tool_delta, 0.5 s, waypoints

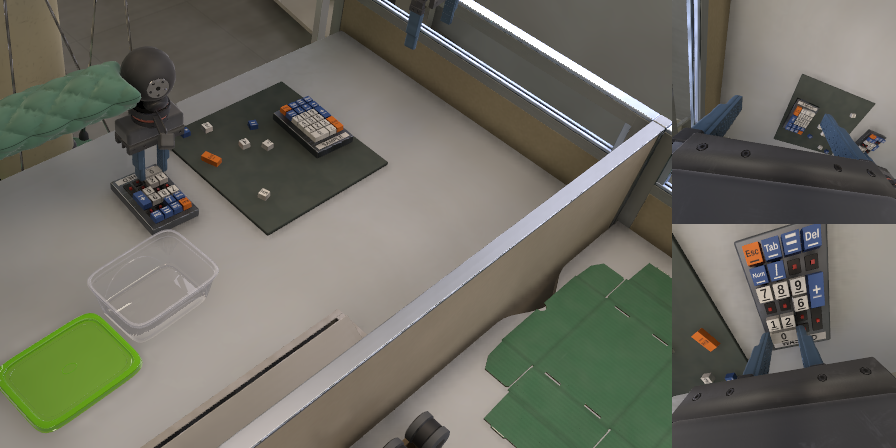R -196 1043 1103, 0 100 0, -76 0 -65, 35. L 279 802 1284, 0 100 0, -61 0 -79, 110. Camera 1088, 10 72 69, 99 -13 0

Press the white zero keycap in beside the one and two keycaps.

R500500503500500500496 L501500501
